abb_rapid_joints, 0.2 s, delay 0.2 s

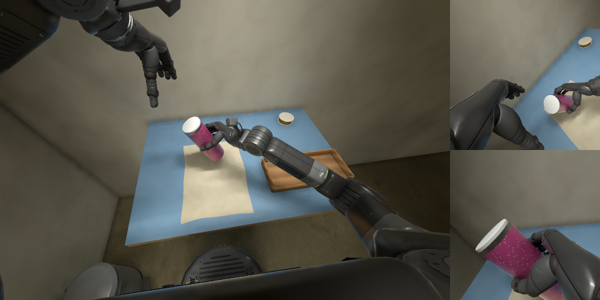R joints 39 31 -52 106 39 -40 77, 495 24 156, 2 83 -56, 100 0 4, 63, tips 15 10 124, 21 87 125, 5 88 126, -13 89 122, -27 87 109. L joints 103 35 -67 110 77 -97 59, 442 91 408, 0 0 -100, -97 23 0, 96, tips 15 12 123, 21 -106 124, 4 -106 125, -13 -107 122, -28 -104 102. Torso joints 348. Base. Head -7 50. Camera 73 -9 614, 62 -8 -78, -12 -99 0
T_ROB_R: MoveAbsJ [38.6,30.9,-51.6,105.9,38.6,-40.3,77.2], vmax, fine, tool0;
T_ROB_R: g_MoveTo 62.6;
T_ROB_R: Set_thumb [14.7,9.8,124.5];
T_ROB_R: Set_index [21.2,86.8,125.4];
T_ROB_R: Set_middle [5.0,88.0,125.6];
T_ROB_R: Set_ring [-12.6,89.3,121.6];
T_ROB_R: Set_little [-26.9,87.4,109.3];
T_ROB_L: MoveAbsJ [103.0,35.3,-67.3,110.3,77.1,-96.7,58.9], vmax, fine, tool0;
T_ROB_L: g_MoveTo 96.0;
T_ROB_L: Set_thumb [15.0,12.0,123.1];
T_ROB_L: Set_index [21.1,-105.7,124.2];
T_ROB_L: Set_middle [4.0,-106.2,125.3];
T_ROB_L: Set_ring [-12.5,-106.9,121.5];
T_ROB_L: Set_little [-28.1,-104.4,102.2];
Set_torso [347.9];
Set_base [0.0,0.0,0.0];
Set_head [-6.8,50.5];

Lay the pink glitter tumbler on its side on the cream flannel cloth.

T_ROB_R: MoveAbsJ [42.1,28.7,-55.2,111.8,27.4,-59.3,79.2], vmax, fine, tool0;
T_ROB_R: g_MoveTo 47.9;
T_ROB_R: Set_thumb [15.1,48.9,115.5];
T_ROB_R: Set_index [20.9,68.0,123.8];
T_ROB_R: Set_middle [5.6,73.9,124.0];
T_ROB_R: Set_ring [-12.7,82.9,121.5];
T_ROB_R: Set_little [-26.9,84.4,110.3];
T_ROB_L: MoveAbsJ [92.2,51.4,-65.3,121.1,77.0,-86.8,46.8], vmax, fine, tool0;
Set_base [0.1,-0.1,0.0];
Set_head [-6.9,50.4];
